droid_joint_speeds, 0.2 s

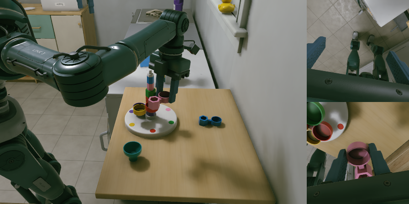R joints 102 80 -95 99 -86 103 9, 386 -459 185, -12 -2 -99, 17 -99 0, 39. L joints 123 41 -102 97 -65 97 -125, 446 185 312, 0 0 -100, 0 -100 0, 110. Torso joints 478. Base. Camera -20 -937 573, 50 67 -55, 80 -60 0

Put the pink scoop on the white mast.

[0.38, -0.68, -0.10, -0.34, 0.34, 0.19, 0.86, 0.74, 0.02, -0.01, 0.01, -0.02, 0.01, 0.02, -0.01, 0.00, -0.011, 0.000, 0.000, 0.00]
